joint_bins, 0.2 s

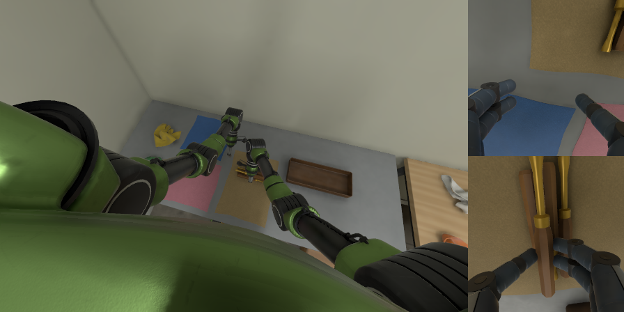R joints -33 18 57 16 -110 36, 414 8 854, 3 -12 -99, 100 0 3, 15, tips 0 -18 144, 12 15 146, -12 14 146. L joints -5 27 47 7 -113 10, 527 173 874, -1 0 -100, -100 -8 1, 72, tips 0 45 146, 12 -44 146, -12 -44 147. Torso joints 810. Base. Head 18 66. Camera 92 19 1792, 39 13 -91, 30 -95 0

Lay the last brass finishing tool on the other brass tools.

128 129 126 128 129 128 0 128 128 128 128 128 128 128 128 128 128 128 128 128 128 128 146 128 128 128 128 128 128 128 128 128 128 128 128 128 128 128
